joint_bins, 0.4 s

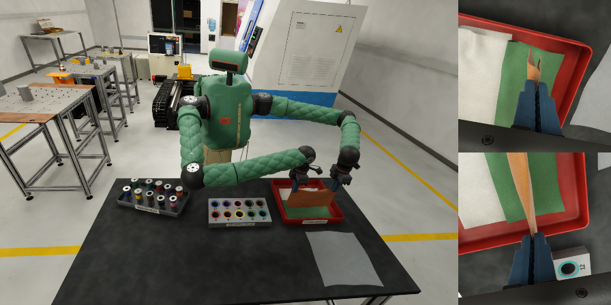R joints 82 14 -81 102 82 -98 12, 676 161 1007, 1 0 -100, 97 -26 1, 2. L joints 85 63 -83 110 88 -92 -57, 730 366 1008, 1 0 -100, 97 -26 1, 2. Torso joints 672. Base. Camera 1300 -473 1747, -77 32 -56, 34 94 7

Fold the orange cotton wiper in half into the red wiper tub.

125 125 117 143 109 130 145 1 116 145 128 149 112 152 133 2 128 128 128 128
